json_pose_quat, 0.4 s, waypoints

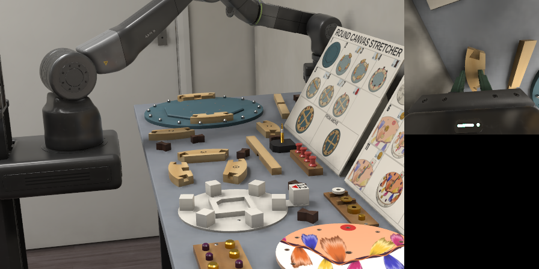R 772 181 24, 2 12 -99, -99 14 0, 30. Base. Camera 161 -1666 488, 13 95 -27, 99 -15 -5
{"arm": {"position": [0.772, 0.181, 0.024], "rotation": [0.044, -0.653, 0.755, 0.039], "gripper": 0.030}, "base": [0.000, 0.000, 0.000]}

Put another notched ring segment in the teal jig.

{"arm": {"rotation": [0.045, -0.653, 0.755, 0.039], "gripper": 0.000}}
